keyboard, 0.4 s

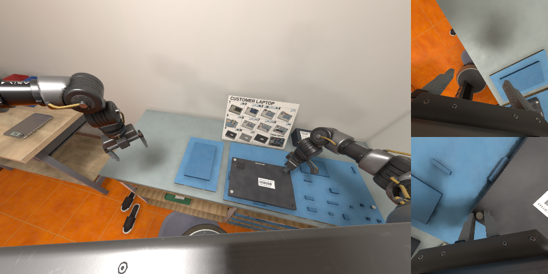R 466 718 351, 0 100 0, -81 0 -59, 21. L -317 494 323, 0 100 0, 82 0 58, 110. Base. Camera 1593, 0 78 63, 100 0 0

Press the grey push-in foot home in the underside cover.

R> d1 r10 s1
